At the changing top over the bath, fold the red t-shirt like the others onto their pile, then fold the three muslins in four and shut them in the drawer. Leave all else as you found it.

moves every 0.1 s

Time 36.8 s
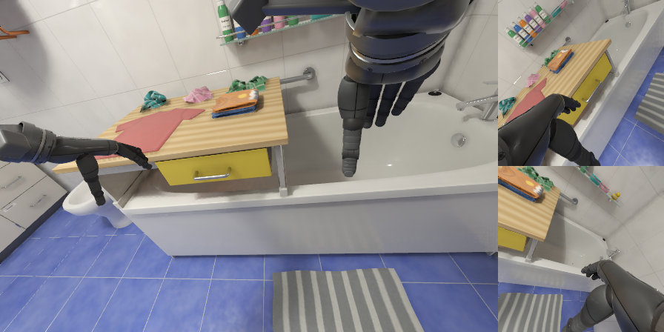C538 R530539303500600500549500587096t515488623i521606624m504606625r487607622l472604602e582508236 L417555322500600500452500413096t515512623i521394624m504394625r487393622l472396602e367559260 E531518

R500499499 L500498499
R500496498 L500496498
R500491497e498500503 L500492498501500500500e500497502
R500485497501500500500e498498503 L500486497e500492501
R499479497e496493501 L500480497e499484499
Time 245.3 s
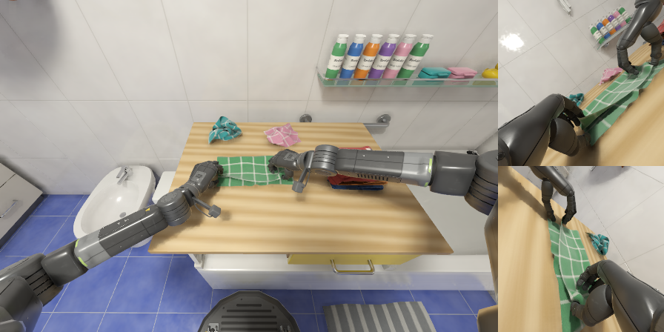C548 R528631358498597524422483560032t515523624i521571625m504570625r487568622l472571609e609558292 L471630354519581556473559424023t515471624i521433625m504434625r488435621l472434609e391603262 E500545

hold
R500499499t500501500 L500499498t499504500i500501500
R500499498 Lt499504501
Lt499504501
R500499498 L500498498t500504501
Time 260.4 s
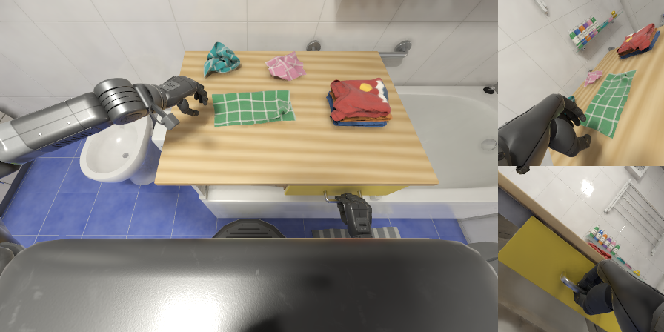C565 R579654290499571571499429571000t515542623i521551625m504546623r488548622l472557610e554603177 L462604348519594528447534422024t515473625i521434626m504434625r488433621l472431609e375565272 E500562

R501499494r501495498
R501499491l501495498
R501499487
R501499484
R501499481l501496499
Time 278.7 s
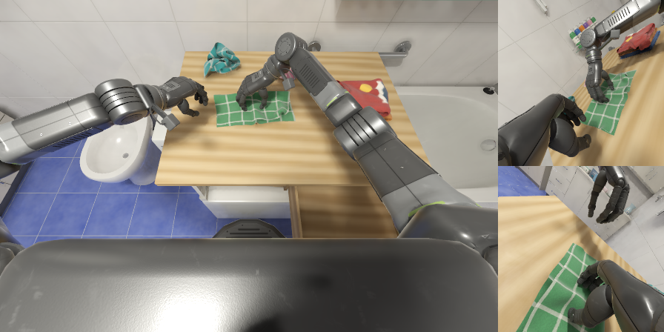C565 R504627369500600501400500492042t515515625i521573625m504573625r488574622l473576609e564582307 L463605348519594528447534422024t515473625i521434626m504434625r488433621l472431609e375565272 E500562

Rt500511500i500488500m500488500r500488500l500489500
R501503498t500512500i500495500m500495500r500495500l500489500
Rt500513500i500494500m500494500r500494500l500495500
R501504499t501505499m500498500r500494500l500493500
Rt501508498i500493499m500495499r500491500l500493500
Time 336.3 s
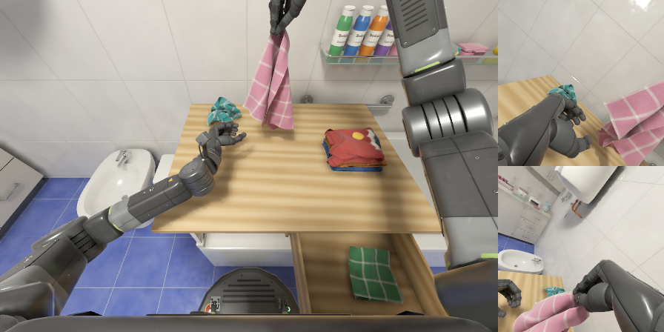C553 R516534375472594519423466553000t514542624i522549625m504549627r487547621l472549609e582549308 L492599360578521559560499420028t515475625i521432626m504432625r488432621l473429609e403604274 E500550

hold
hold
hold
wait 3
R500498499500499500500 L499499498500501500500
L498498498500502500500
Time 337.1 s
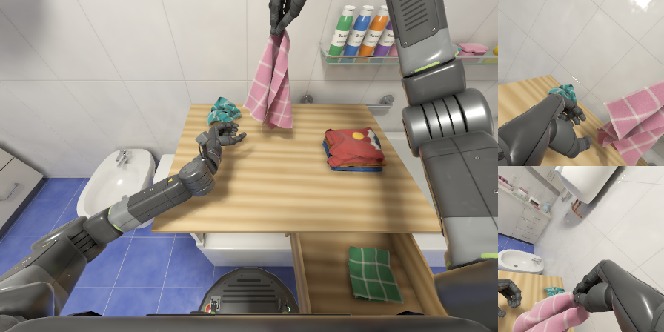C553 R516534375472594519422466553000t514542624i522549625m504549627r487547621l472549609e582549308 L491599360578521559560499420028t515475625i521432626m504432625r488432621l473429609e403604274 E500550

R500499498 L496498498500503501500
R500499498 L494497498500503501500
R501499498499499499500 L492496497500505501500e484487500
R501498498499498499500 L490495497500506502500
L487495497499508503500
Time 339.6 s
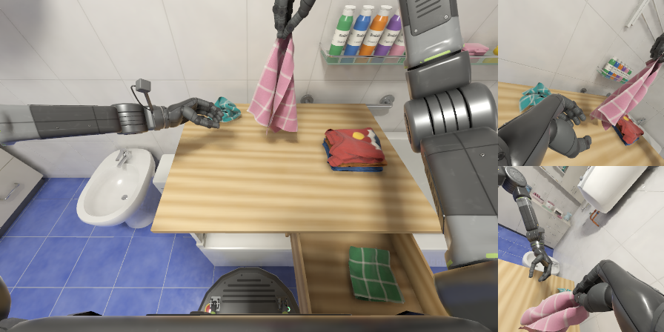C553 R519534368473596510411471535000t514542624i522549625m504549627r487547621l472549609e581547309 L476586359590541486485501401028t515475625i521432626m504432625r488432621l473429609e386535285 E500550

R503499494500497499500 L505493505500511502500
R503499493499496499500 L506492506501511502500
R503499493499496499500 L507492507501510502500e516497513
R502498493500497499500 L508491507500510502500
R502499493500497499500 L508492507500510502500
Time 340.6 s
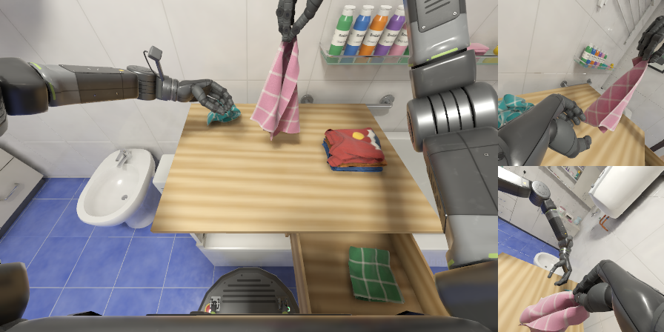C553 R521534363475597507407474525000t514542624i522549625m504549627r487547621l472549609e582547308 L483580365578546457452500413028t515475625i521432626m504432625r488432621l473429609e404531299 E500550

R501500496499499500500 L506496502500504501500e512503508
R501499497499499500500 L504497501500503500500
R501498498500499500500 L503497501
hold
hold
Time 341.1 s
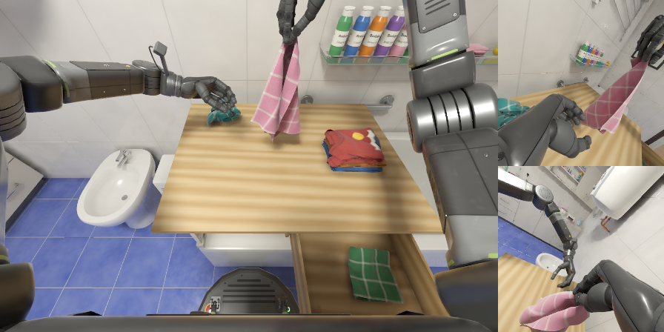C553 R521534362475597506406474524000t514542624i522549625m504549627r487547621l472549609e582547308 L484579366575546453447500415028t515475625i521432626m504432625r488432621l473429609e408532301 E500550

hold
hold
hold
hold
hold
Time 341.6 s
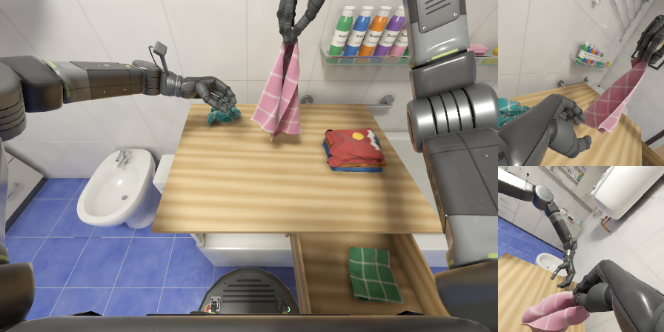C553 R521534362475597506406474524000t514542624i522549625m504549627r487547621l472549609e582547308 L484579366575546453448500415028t515475625i521432626m504432625r488432621l473429609e408532301 E500550

hold
hold
hold
hold
hold
L504499497
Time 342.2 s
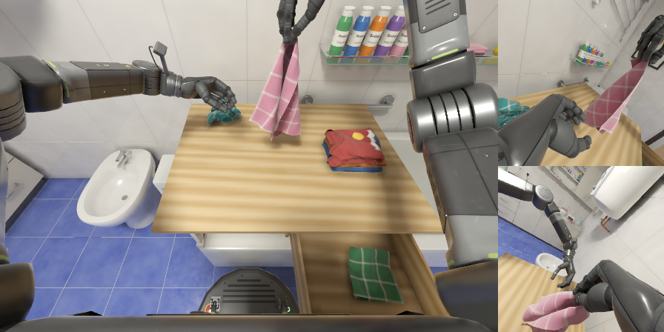C553 R521534362475597506406474524000t514542624i522549625m504549627r487547621l472549609e582547308 L484579366575546453448500415028t515475625i521432626m504432625r488432621l473429609e408532301 E500550

L508499495
L514499493
L517500492
L519502490
L519503490
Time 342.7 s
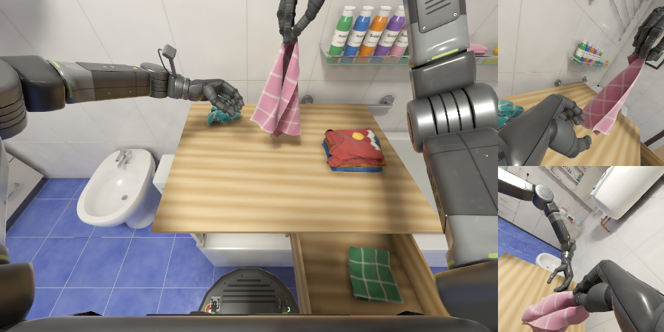C553 R521534362475597506406474524000t514542624i522549625m504549627r487547621l472549609e582547308 L491580364575546453448500415028t515475625i521432626m504432625r488432621l473429609e408531301 E500550

L519503490
L518504489
L517506489
L516507489
L513506491
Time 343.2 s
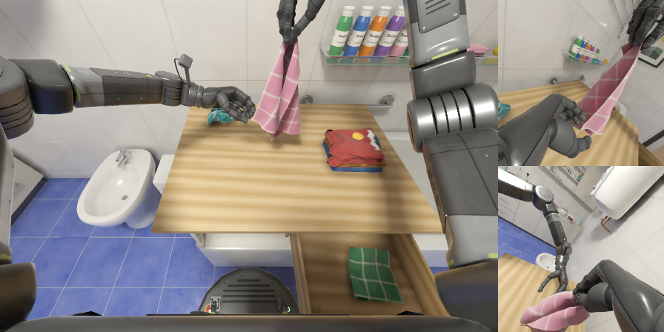C553 R521534362475597506406474524000t514542624i522549625m504549627r487547621l472549609e582547308 L500583359575546453448500415028t515475625i521432626m504432625r488432621l473429609e410532302 E500550

L508504494
L504502496
hold
hold
hold
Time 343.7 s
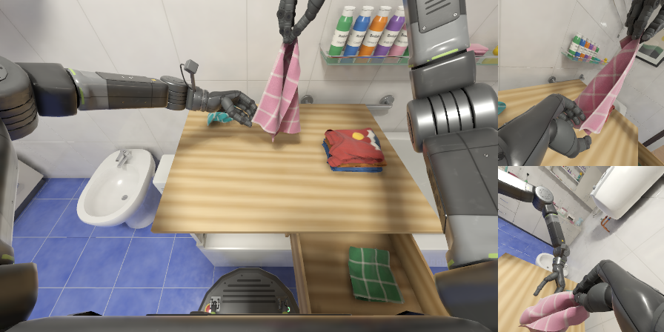C553 R521534362475597506406474524000t514542624i522549625m504549627r487547621l472549609e582547308 L502584357575546453448500415028t515475625i521432626m504432625r488432621l473429609e410533302 E500550

hold
hold
L499498499
hold
hold
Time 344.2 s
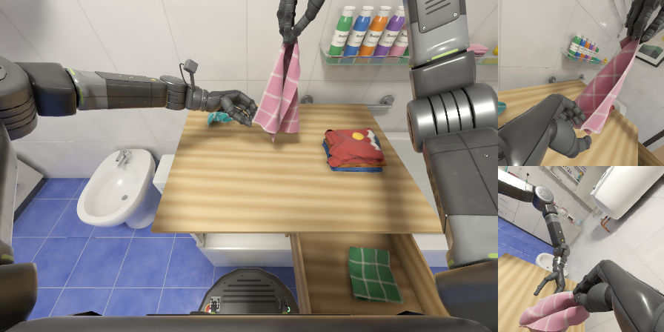C553 R521534362475597506406474524000t514542624i522549625m504549627r487547621l472549609e582547308 L502584357575546453448500415028t515475625i521432626m504432625r488432621l473429609e410532302 E500550

hold
L502500498
L504500496
L506500495
L505500496
L503500497
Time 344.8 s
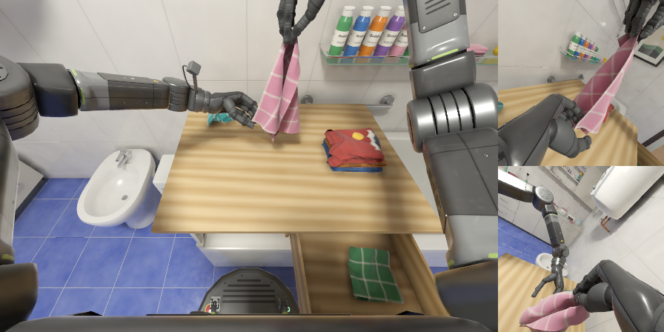C553 R521534362475597506406474524000t514542624i522549625m504549627r487547621l472549609e582547308 L504585356575546453448500415028t515475625i521432626m504432625r488432621l473429609e410533302 E500550

hold
hold
hold
hold
Lt500494500i500505500m500505500r500504500l500504500
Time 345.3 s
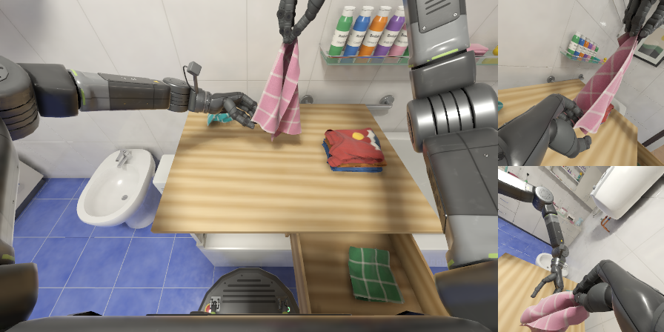C553 R521534362475597506406474524000t514542624i522549625m504549627r487547621l472549609e582547308 L504585356575546453448500415028t515475625i521432626m504432625r488432621l473429609e410533302 E500550

Li500506500
Lt500494500i500506500m500505500r500504500l500504500
Lt500495500i500506500m500505500r500504500l500505500
Lt500495500i500506500m500505500r500504500l500505500
Lt500495500i500506500m500505500r500504500l500505500
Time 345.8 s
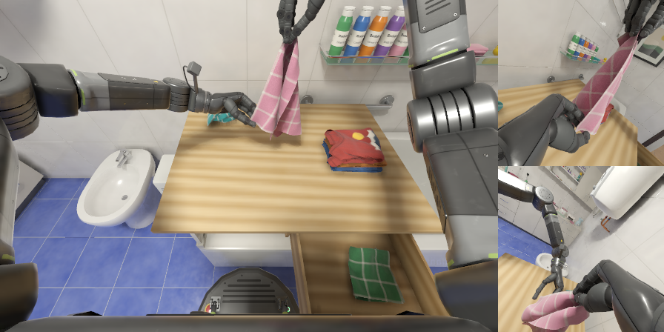C553 R521534362475597506406474524000t514542624i522549625m504549627r487547621l472549609e582547308 L504585356575546453448500415010t515466625i521441626m504440625r488438621l473436609e410533302 E500550

Lt500495500i500507500m500505500r500504500l500505500
Lt500495500i500506500m500505500r500504500l500505500
Lt500495500i500506500m500505500r500504500l500505500
Lt500495500i500507499m500506500r500504500l500506500
Lt500494500m500506500r500504500l500506500
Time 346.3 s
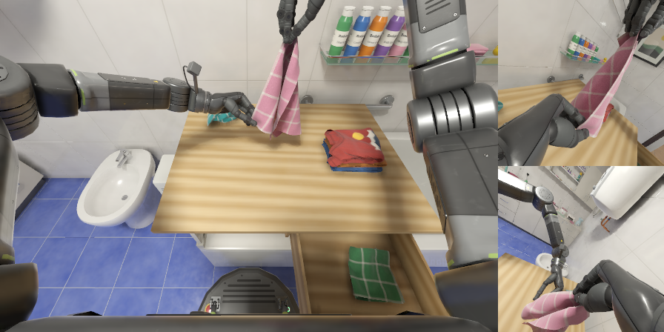C553 R521534362475597506406474524000t514542624i522549625m504549627r487547621l472549609e582547308 L504585356575546453448500415000t515461625i521447626m504447626r488444621l472443610e410533302 E500550

Lt500492499i500506498m500506499r500504500l500506500
Lt500494498m500502499r500507500l500506500
Lt501488496i499507498m500503498r500507500
Lt501484494i498509496m500505497
hold
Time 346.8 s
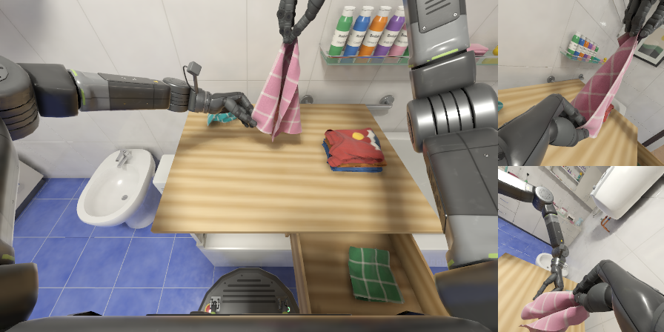C553 R521534362475597506406474524000t514542624i522549625m504549627r487547621l472549609e582547308 L504585356575546453448500415000t515462626i522449626m504449626r488452621l472451610e410533302 E500550

hold
Lm501504498
hold
hold
hold
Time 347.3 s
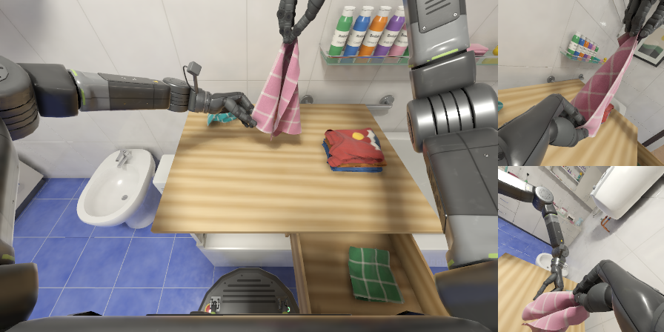C553 R521534362475597506406474524000t514542624i522549625m504549627r487547621l472549609e582547308 L504585356575546453448500415000t514461625i521448626m504449626r488453621l472451610e410533302 E500550

hold
hold
hold
hold
hold
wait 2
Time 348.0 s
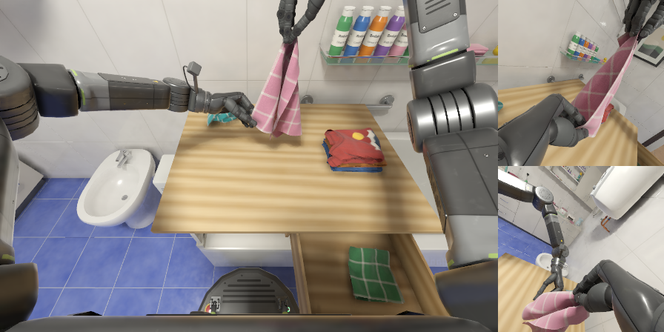C553 R521534362475597506406474524000t514542624i522549625m504549627r487547621l472549609e582547308 L504585356575546453448500415000t514461625i521448626m504449626r488453621l472451610e410533302 E500550

hold
hold
hold
R500499498 L500498499501500501500
R500500498500501500500 L499498499
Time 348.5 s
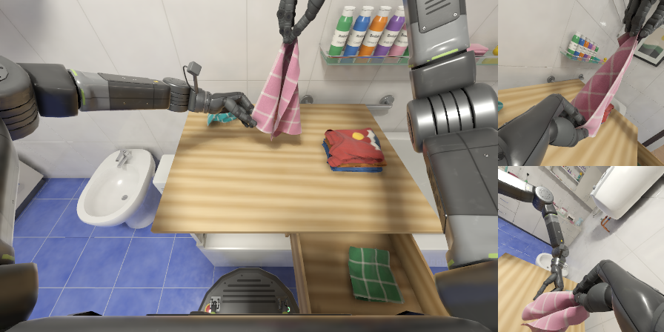C553 R521534362475597506406474524000t514542624i522549625m504549627r487547621l472549609e582547308 L504585356575547454448500415000t514461625i521448626m504449626r488453621l472451610e410532302 E500550

R501500498500502500500 L497497498501499501500
R501501497500503500500 L495497498502499502500
R501501496501504500500 L493496498503498503500
R501501496501505501500 L492495499503498504500
R502502496501506501500 L490494498504498504500
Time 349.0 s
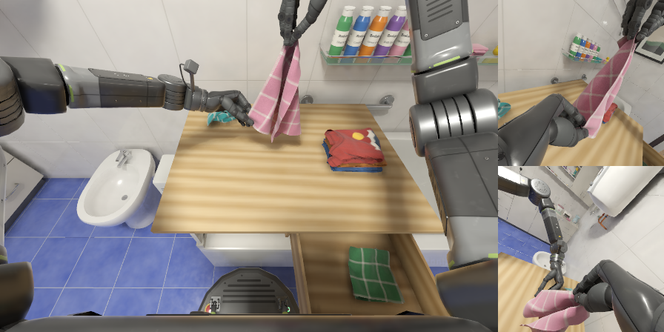C553 R522535362475597508408474529000t514542624i522549625m504549627r487547621l472549609e585549307 L501583356574551457450501414000t514461625i521448626m504449626r488453621l472451610e408529301 E500550

R502503496500507501500 L489493498504497505500
R503503496500508501500 L488492498505496506500
R503503495500509501500 L487491498506496507500
R503503494501510500500e513506494 L487492497506496507500
R502504494501510500500e513506494 L487491497505496507500
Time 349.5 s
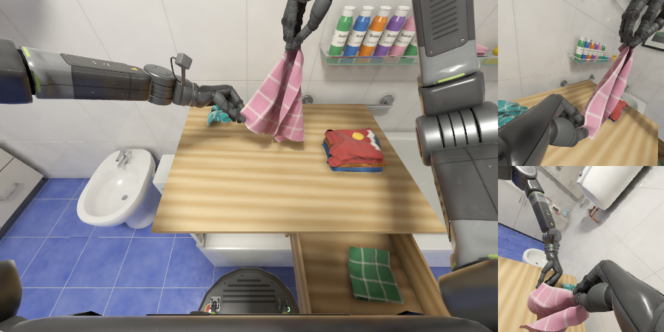C553 R523537360475596512414472542000t514542624i522549625m504549627r487547621l472549609e590553305 L495581356571562467455504411000t514461625i521448626m504449626r488453621l472451610e404521295 E500550

R502505494501509501500 L488491497505496507500
R502504494500509501500 L488491497506496507500
R502504495500509501500 L489491497506496507500
R502504494501509501500 L490491497506497507500
R502504494501509501500 L490491497505497507500
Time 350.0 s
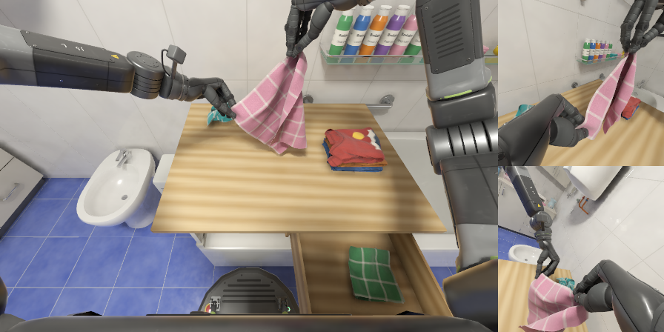C553 R524539358476596516421471554000t514542624i522549625m504549627r487547621l472549609e595556302 L489577355565572478461507408000t514461625i521448626m504449626r488453621l472451610e403511289 E500550

R502504494501510501500 L491491497505496507500
R501505494500510501500 L492490496506496507500
R501505494500509501500 L492490496506496507500
R501504494501508500500 L492491496505496508500e502485489
R501504494501508500500 L493491497505497507500e499489490
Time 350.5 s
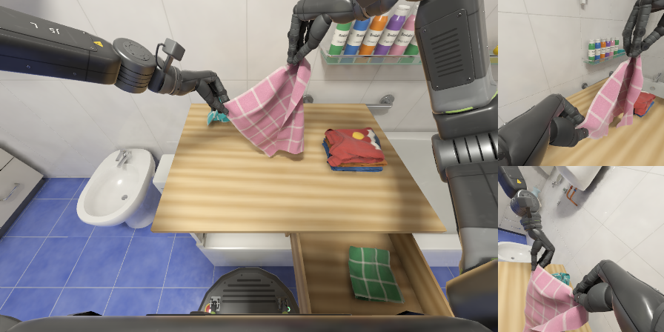C553 R525542356478595522433469567000t514542624i522549625m504549627r487547621l472549609e598559300 L484573354556583490466512407000t514460625i521448626m504449626r488453621l472451610e404501283 E500550

R501504494500508500500 L496492498504498504500e498494494
R500504495500507500500 L497495499503499502500e499497497
R500502496 Le500500499
R500501498
hold
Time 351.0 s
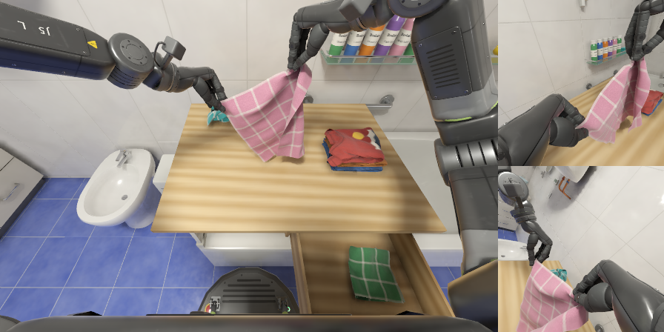C553 R525544354480595524439469573000t514542624i522549625m504548627r487547621l472549609e600560299 L482571354552585495468514406000t514460625i521448626m504449626r488453621l472451610e404499281 E500550

R500498499
hold
hold
hold
hold
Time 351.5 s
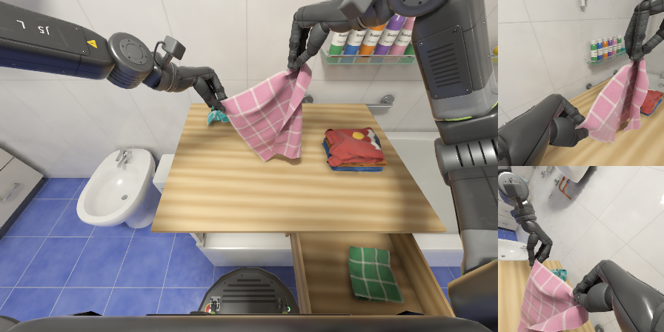C553 R525544354480595524439469573000t514542624i522549625m504548627r487547621l472549609e600559299 L483571354552585495468514407000t514460625i521448626m504449626r488453621l472451610e404499281 E500550

hold
hold
hold
hold
hold
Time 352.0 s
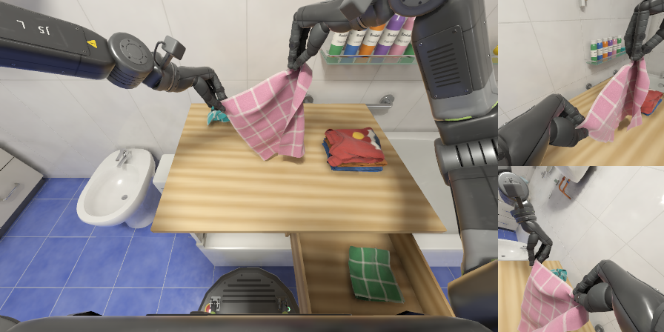C553 R525544354480595524439469573000t514542624i522549625m504548627r487547621l472549609e600559299 L483571354552585495468514407000t514460625i521448626m504449626r488453621l472451610e404499281 E500550

hold
hold
hold
hold
hold
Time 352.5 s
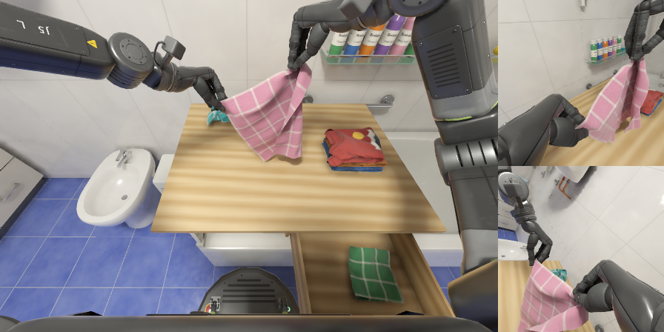C553 R525544354480595524439469573000t514542624i522549625m504548627r487547621l472549609e600559299 L483571354552585495468514407000t514460625i521448626m504449626r488453621l472451610e404499281 E500550

hold
hold
hold
hold
hold
